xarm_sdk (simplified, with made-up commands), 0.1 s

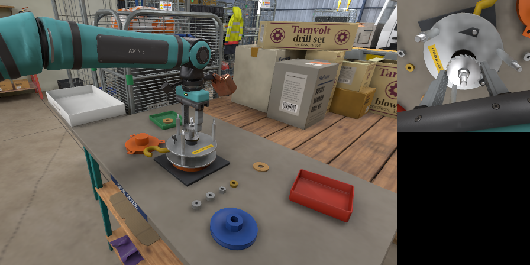R 712 5 148, 0 0 -100, 1 100 0, 56. Base. Camera 260 -521 454, 61 66 -43, 74 -67 2
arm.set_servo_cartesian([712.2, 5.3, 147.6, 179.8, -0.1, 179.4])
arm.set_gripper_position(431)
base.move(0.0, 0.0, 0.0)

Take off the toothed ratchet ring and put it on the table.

arm.set_servo_cartesian([712.6, 4.7, 183.6, 179.8, -0.1, 179.4])
arm.set_gripper_position(381)
base.move(-0.1, 0.0, 0.0)
